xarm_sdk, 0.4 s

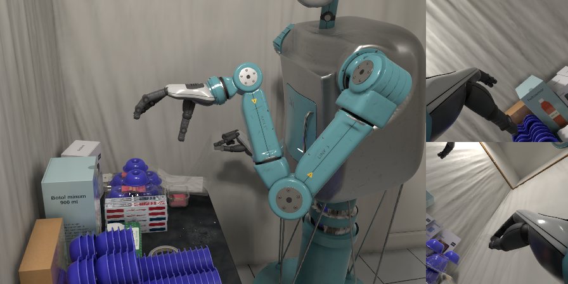R 305 -315 187, 96 -16 -24, 23 -7 97, 0, tips 13 39 126, 17 51 126, 6 45 63. L 540 94 426, 53 0 -85, -85 0 -53, 96, tips 15 12 123, 21 -106 124, 4 -106 125. Camera 610 962 755, -20 -90 -39, -98 20 5
right.set_servo_cartesian([305.0, -315.0, 187.0, 104.0, -1.5, 79.9])
right.set_gripper_position(0)
right.move_thumb(13.4, 38.7, 125.8)
right.move_index(17.1, 51.3, 125.6)
right.move_middle(6.3, 44.9, 63.1)
left.set_servo_cartesian([540.4, 94.4, 425.7, -148.2, 0.0, -90.1])
left.set_gripper_position(850)
left.move_thumb(15.2, 12.0, 123.1)
left.move_index(21.2, -105.6, 124.3)
left.move_middle(4.1, -106.2, 125.3)

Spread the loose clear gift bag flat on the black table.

right.set_servo_cartesian([299.4, -290.7, 224.5, 97.5, -1.6, 96.2])
right.move_thumb(16.1, 57.8, 119.6)
right.move_index(19.1, 35.6, 119.6)
right.move_middle(6.3, 44.9, 63.0)
left.set_servo_cartesian([540.6, 94.3, 425.5, -148.2, 0.0, -90.1])
